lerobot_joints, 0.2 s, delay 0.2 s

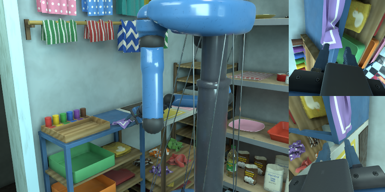R joints -35 -28 120 -35 -51 -43, 407 -110 763, 79 1 -61, 61 0 79, 36. L joints -47 -22 116 -41 -61 -33, 406 57 764, 79 0 -61, -61 0 -79, 36. Torso joints 598. Base. Camera -748 1151 1323, 66 -71 -24, -73 -68 -1
{"right_j1.pos": -34.8, "right_j2.pos": -27.6, "right_j3.pos": 120.0, "right_j4.pos": -35.0, "right_j5.pos": -51.2, "right_j6.pos": -43.2, "right_grip.pos": 38, "left_j1.pos": -46.7, "left_j2.pos": -21.9, "left_j3.pos": 116.5, "left_j4.pos": -41.5, "left_j5.pos": -60.8, "left_j6.pos": -33.4, "left_grip.pos": 38, "t1.pos": 598.2, "forward.pos": 0.0, "left.pos": 0.0, "turn_left.pos": 0.0}

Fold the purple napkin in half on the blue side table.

{"right_j1.pos": -37.3, "right_j2.pos": -28.8, "right_j3.pos": 118.5, "right_j4.pos": -40.7, "right_j5.pos": -49.2, "right_j6.pos": -37.0, "right_grip.pos": 38, "left_j1.pos": -49.3, "left_j2.pos": -22.6, "left_j3.pos": 114.8, "left_j4.pos": -46.0, "left_j5.pos": -59.3, "left_j6.pos": -28.1, "left_grip.pos": 38, "t1.pos": 598.2, "forward.pos": 0.0, "left.pos": -0.2, "turn_left.pos": 0.0}
